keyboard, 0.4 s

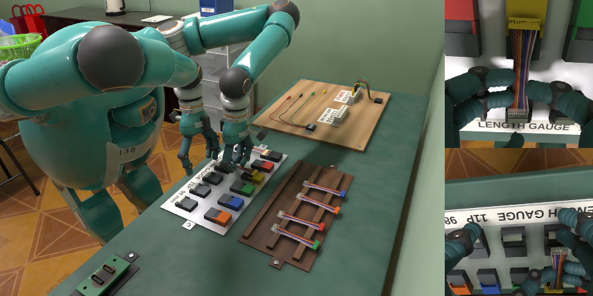R -78 493 713, 7 99 -10, 58 4 82, 76, tips 0 -47 146, 12 46 147, -12 46 146. L 16 512 709, 0 100 0, -53 0 -85, 9, tips 0 14 130, 12 -11 131, -12 -12 131. Base. Camera 532, -2 54 84, 100 4 0

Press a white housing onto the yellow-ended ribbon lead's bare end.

R> a1 f10 s3 x1 L> a4 f4 w3 x9
